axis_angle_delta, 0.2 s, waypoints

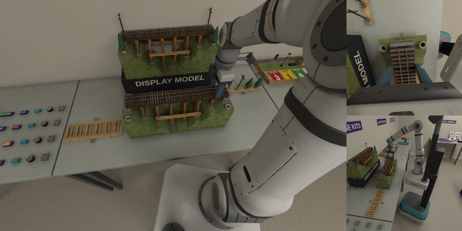R 453 63 212, 0 0 -100, -95 -31 0, 58. Base. Head 10 57. Camera -7 162 672, 54 10 -84, 17 -98 0

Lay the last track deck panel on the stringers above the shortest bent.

position: 0.0 0.0 -0.5; rotation: 0.22 -0.98 -0.02 0.1; gripper: 5.0
base: 0.0 0.0 0.0
